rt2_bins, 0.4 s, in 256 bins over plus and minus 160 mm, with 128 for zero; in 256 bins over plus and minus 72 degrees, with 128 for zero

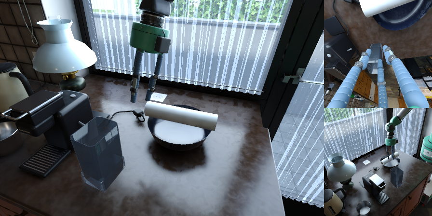R 747 -129 237, 15 22 -96, -88 -42 -23, 44. Camera 519 314 519, 27 -79 -55, -94 -33 1

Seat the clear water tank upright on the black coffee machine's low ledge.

0 179 195 127 132 126 160 167
